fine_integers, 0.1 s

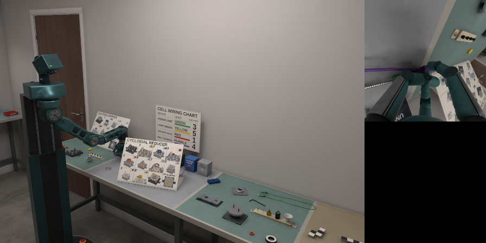R -70 523 902, -61 3 -79, -79 1 61, 16, tips 0 22 125, 12 7 155, -11 7 155. Base. Camera 1853 -535 1805, -71 64 -28, 66 75 3
-7005,52280,90181,18300,-18675,-6571,1604,0,2211,12459,1181,682,15476,-1145,661,15468,0,0,0

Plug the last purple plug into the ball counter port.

-5717,53794,92763,16650,-20140,-8084,135,0,2156,12448,-674,-392,14380,699,-407,14374,10,0,-1
